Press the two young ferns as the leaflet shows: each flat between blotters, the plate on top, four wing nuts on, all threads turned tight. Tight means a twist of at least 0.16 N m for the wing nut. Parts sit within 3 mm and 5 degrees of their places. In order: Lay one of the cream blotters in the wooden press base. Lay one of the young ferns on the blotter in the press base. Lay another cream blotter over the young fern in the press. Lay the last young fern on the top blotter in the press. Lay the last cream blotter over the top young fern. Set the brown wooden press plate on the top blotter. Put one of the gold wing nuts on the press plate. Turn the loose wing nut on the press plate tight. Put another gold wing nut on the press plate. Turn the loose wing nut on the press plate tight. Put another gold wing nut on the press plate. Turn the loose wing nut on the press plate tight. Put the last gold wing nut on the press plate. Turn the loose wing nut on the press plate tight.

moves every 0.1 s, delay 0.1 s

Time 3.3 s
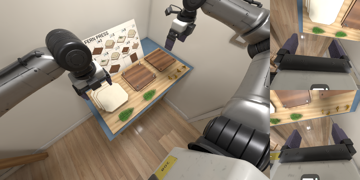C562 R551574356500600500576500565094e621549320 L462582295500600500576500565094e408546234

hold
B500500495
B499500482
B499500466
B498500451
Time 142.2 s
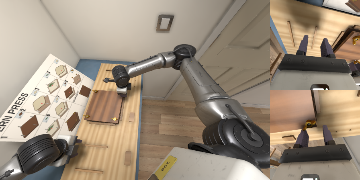C562 R479634317500600500508500600044e555581341 L431626241500600500508500600040e381566177

R464499507
R478500512
R492500517
R502500519
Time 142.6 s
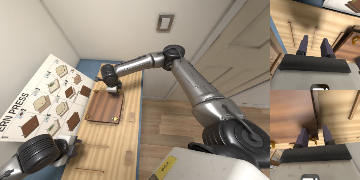C562 R467634321500600499508501600045e547581340 L430625241500600500508500600040e381566177

R508500519
R518500513
R530500507
R536500498
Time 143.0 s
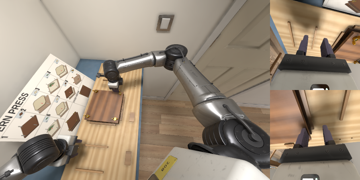C562 R472634326500600500509500600045e555581341 L430625241500600500508500600040e381566177

R536500493
R523500487
R509501483
R499501481e494498500
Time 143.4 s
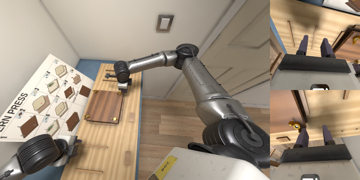C562 R484634323499600500509500600044e563581341 L431626241500600500508500600040e381566177

R493501481
R482501486
R473500493500497500484
R477497497500483500500
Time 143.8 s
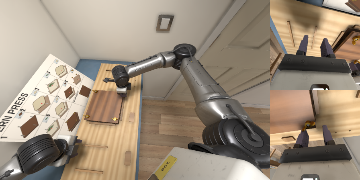C562 R479634317500600500508500600044e555581341 L431626241500600500508500600040e381566177

R489494496500468500463
R499494496500461500500
R502496497500463500500
R500499499500479500500
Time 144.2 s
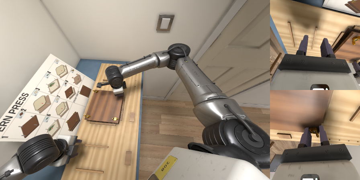C562 R475632315500600500463500593018e553580341 L430626241500600500508500600040e381566177

R499500499500498500500
R499500499500517500500
R500500499500529500500e499499500
R500500500500534500500
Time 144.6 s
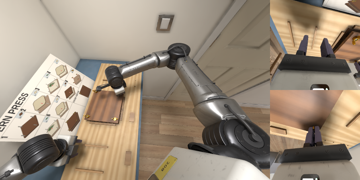C562 R475632315500600500468500595005e553580341 L430625241500600500508500600040e381566177

R500500500500535500500
R500500499500535501500
R500500499500531500500
R500500500500518500500
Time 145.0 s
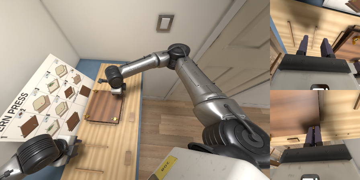C562 R475632315500600500517500598005e553581340 L430625241500600500508500600040e381566177

hold
R500500499500501500500
hold
hold
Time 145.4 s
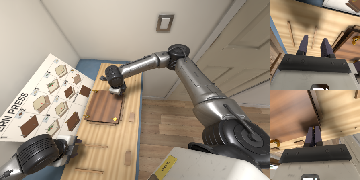C562 R475632315500600501528499596005e553581340 L430625241500600500508500600040e381566177

R500500499499500500515
hold
hold
hold
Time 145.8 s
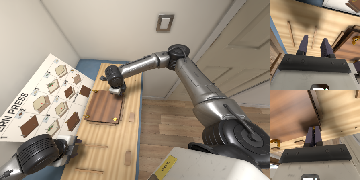C562 R475632315500600500528500596005e553581340 L430625241500600500508500600040e381566177

R500500500
hold
R500499501
R500493500
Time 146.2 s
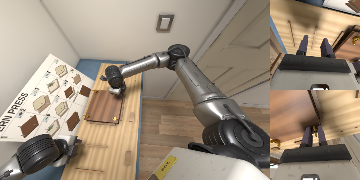C562 R475632315500600500528500596020e553581340 L430625241500600500508500600040e381566177

R500488500500496500500
R500491500500478500500
R500497500500459500500e500492501
R500500500500449500500
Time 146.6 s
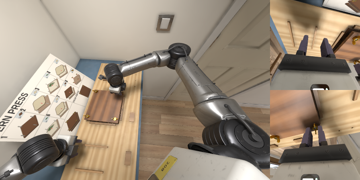C562 R475628315500600500507500600020e553578341 L430625241500600500508500600040e381566177

R500500500500447500500
R500500500500447500500
R500500500500447500500
R500500500500447500500e501494501
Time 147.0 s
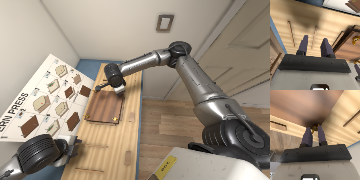C562 R475628315500600500428500569020e553577341 L430626241500600500508500600040e381566177

R500500500500447500500
R500499500500447500500
R500500500500447500500
R500500500500447500500
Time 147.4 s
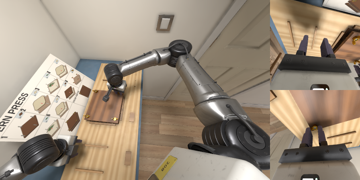C562 R475628315500600500400500507020e552576341 L430625241500600500508500600040e381566177

R500500500500447500500e499496500
R500500500500447500500
R500500500500446500500
R500500500500447500500e499497500
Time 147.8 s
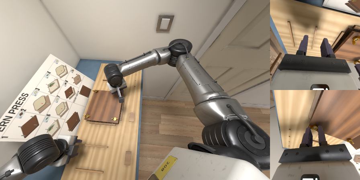C562 R475629315500600500424500435020e552575341 L430626241500600500508500600040e381567177

R500501500500451500500
R500507500499468500500
R500512500499488500488
R500509500
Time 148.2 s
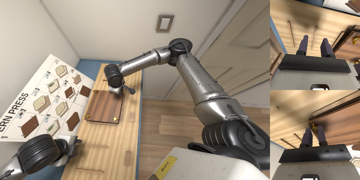C562 R475630315500600500472500404020e552576341 L430626241500600500508500600040e381567177

hold
hold
hold
hold
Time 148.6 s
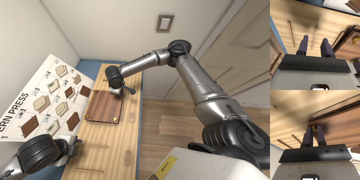C562 R475632315500600500472500404008e552576341 L430626241500600500508500600040e381567177

hold
hold
R500500500500508500500
R500500500500516500500
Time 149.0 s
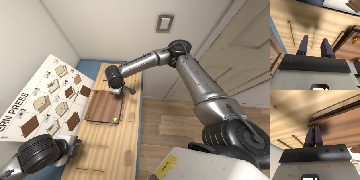C562 R475632315500600500468500405006e552576341 L430626241500600500508500600040e381567177

R500501500500519500500e499498500
R500501499500519500497
R500500499500514500500
R500500499500509500500
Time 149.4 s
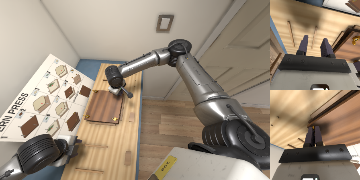C562 R475632315500600500445500416006e552576341 L430626241500600500508500600040e381566177

R500500500500507500500
R500500500500506500504
R500500500500506500500
R500500500500507500500
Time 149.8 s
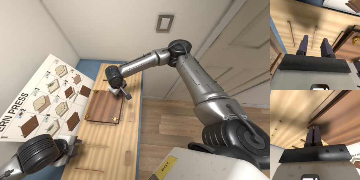C562 R475632315500600500437500423003e552576341 L430626241500600500508500600040e381566177

R500500500500500500500
hold
hold
hold
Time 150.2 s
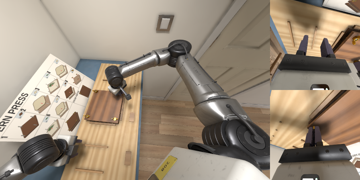C562 R475632315500600500438500422005e552576341 L430626241500600500508500600040e381566177

hold
R500500500500501500500
R500500500500508500500
R500500500500515500500
R500500500500519500500
R500500500500520500500
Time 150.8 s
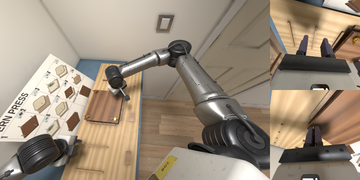C562 R475632315500600500427500432006e552577341 L430626241500600500508500600040e381566177

R500500500500520500500
R500500500500519500500
R500500500500514500500
R500500500500509500500
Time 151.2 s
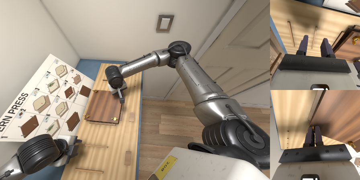C562 R475632315500600500411500455007e552577341 L430626241500600500508500600040e381566177

R500500500500499500500
hold
hold
hold
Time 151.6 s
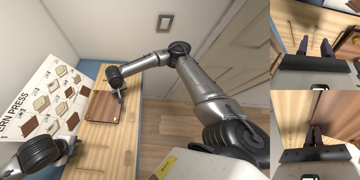C562 R475632315500600500411500455006e552578341 L430626241500600500508500600040e381566177

hold
R500500500500507500500
R500500500500512500500
R500500500500510500500
hold
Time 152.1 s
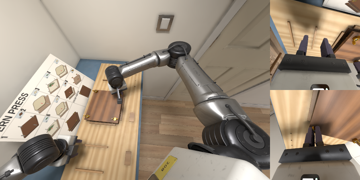C562 R475632315500600500407500465007e552578341 L430626241500600500508500600040e381566177

hold
R500500500500504500500
R500500500500507500500
R500500500500506500500
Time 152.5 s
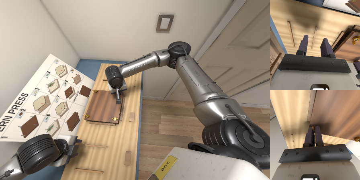C562 R475632315500600500405500468007e552578341 L430626241500600500508500600040e381566177

hold
hold
R500500500500504500500
R500500500500507500500
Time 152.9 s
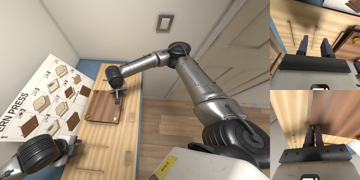C562 R475632315500600500404500471008e553578341 L430626241500600500508500600040e381566177

R500500500500506500500
hold
hold
R500500500500502500511
hold
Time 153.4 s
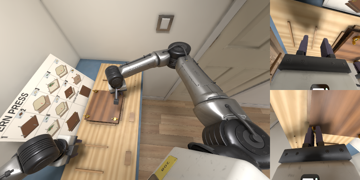C562 R475632315500600500403500476009e553578341 L430626241500600500508500600040e381566177

hold
R500500500500501500500
R500499501
R501493501
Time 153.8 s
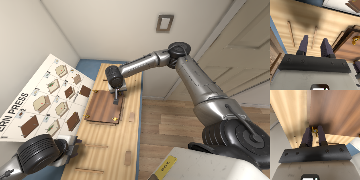C562 R475632315500600500403500477020e553578341 L430626241500600500508500600040e381566177

R501487502500502500530
R504484504500510500500
R507485507500520500500
R511488511500530500500
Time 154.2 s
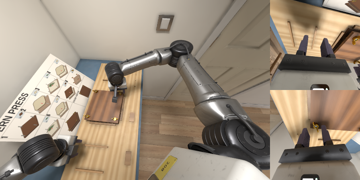C562 R477626317500600500400500492047e555576341 L430626241500600500508500600040e381566177

R514492514500537500500e518493502
R516494515500541500500
R516495516500543500500
R516496516500543499500
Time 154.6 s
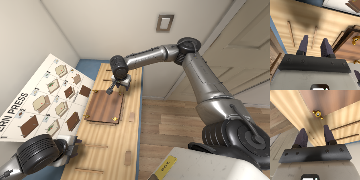C562 R483623323500600500413500549050e563574342 L430625241500600500508500600040e381566177

R516496516500543499500
R516495516500543500500
R517496517500542500500e519495499
R517496517500543500500
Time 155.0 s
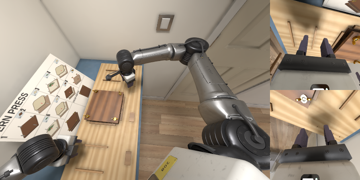C562 R490621330500600500459500591050e571573342 L430625241500600500508500600040e381566177

R516496515500541500500
R512497512500532500500
R508497508500521499500
R503498504500511499500
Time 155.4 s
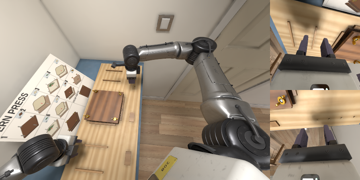C562 R496619335500600500508500600050e577573341 L430626241500600500508500600040e381566177

hold
R500500500
hold
hold
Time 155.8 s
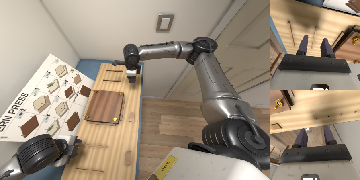C562 R496619336500600500509500600050e577573341 L430626241500600500508500600040e381566177

hold
hold
hold
hold
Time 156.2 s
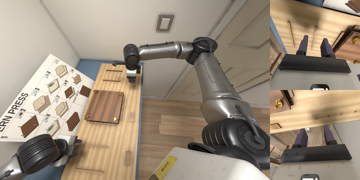C562 R496619336500600500509500600050e577573341 L430626241500600500508500600040e381566177

hold
hold
hold
hold
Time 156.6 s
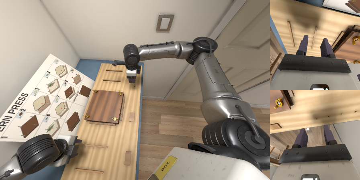C562 R496619336500600500509500600050e577573341 L430626241500600500508500600040e381566177

done
